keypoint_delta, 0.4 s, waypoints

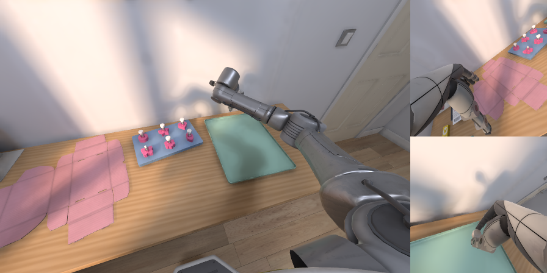R 151 478 721, 1 100 1, 60 -1 80, 9, tips 15 32 134, 17 67 135, 7 48 68, -11 46 61. L -566 270 105, 0 100 0, 26 0 -97, 104, tips 9 10 133, 25 -112 135, 7 -113 135, -11 -113 131. Base. Head -15 44. Camera 595, 0 70 71, 100 0 0

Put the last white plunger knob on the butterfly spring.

R366494423510500502488501493t501508498i501492498m500500501r500500500 L500500500 B500500500
